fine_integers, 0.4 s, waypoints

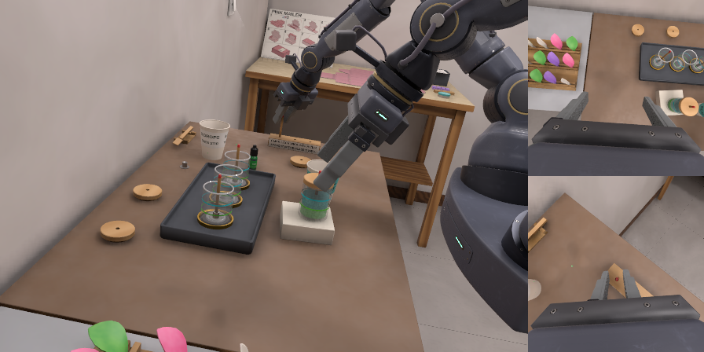R 552 -517 83, 34 -34 -88, -71 -71 0, 25. L 430 200 231, 48 0 -88, 0 -100 0, 100. Base. Camera 454 824 462, 9 -92 -39, -98 -14 12
55238,-51695,8286,26543,-11004,6758,2483,43017,20000,23055,-30442,83,-7735,9984,0,0,0

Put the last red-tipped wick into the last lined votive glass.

55248,-51682,8295,26542,-10996,6766,0,43017,19987,23062,-30445,81,-7738,9984,11,-7,0
